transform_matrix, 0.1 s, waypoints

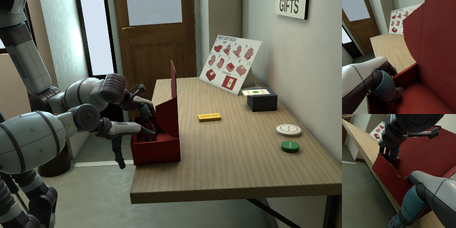R 526 -71 6, 22 11 -97, 81 53 24, 104, tips 21 -4 153, 30 120 155, 7 122 154. L 575 104 23, 35 -10 -93, -20 -98 4, 4, tips 23 -46 151, 29 -72 153, 6 -67 151. Base. Camera 699 -1012 517, -4 93 -36, 100 2 -7
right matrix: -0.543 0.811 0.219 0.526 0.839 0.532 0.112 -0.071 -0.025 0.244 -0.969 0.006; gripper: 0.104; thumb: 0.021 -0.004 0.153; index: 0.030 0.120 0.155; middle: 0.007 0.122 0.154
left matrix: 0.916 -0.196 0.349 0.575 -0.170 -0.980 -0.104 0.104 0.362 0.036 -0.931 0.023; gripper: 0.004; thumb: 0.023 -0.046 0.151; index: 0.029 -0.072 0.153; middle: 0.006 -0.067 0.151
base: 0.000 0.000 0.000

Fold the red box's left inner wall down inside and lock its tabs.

right matrix: -0.540 0.831 0.133 0.524 0.841 0.536 0.071 -0.074 -0.013 0.150 -0.989 -0.016; gripper: 0.088; thumb: 0.021 -0.003 0.153; middle: 0.006 0.107 0.157
left matrix: 0.921 -0.203 0.332 0.577 -0.178 -0.979 -0.104 0.107 0.346 0.037 -0.938 0.018; gripper: 0.000; thumb: 0.023 -0.066 0.143; index: 0.029 -0.059 0.148; middle: 0.006 -0.065 0.149
